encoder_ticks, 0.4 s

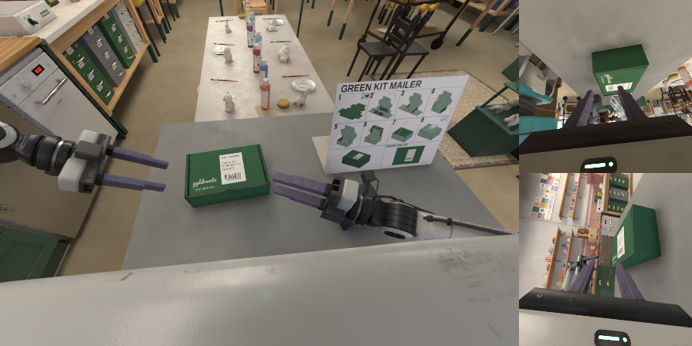R joints 4 72 -52 131 29 12 -77, 351 -76 161, 48 87 -13, -6 -12 -99, 50. L joints 68 81 -82 108 132 -58 -78, 402 229 164, 7 -76 -64, 100 9 0, 59. Torso joints 393. Base. Head -5 57. Camera 139 -6 548, 54 -5 -84, -9 -100 0
2098,2864,1457,3533,2376,2185,1174,50,2827,2966,1112,3272,3555,1392,1165,59,393,0,0,2048,1990,2697

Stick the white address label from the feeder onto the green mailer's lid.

2118,2902,1435,3538,2424,2218,1144,70,2826,2984,1119,3254,3573,1364,1137,70,393,0,0,2048,1990,2697
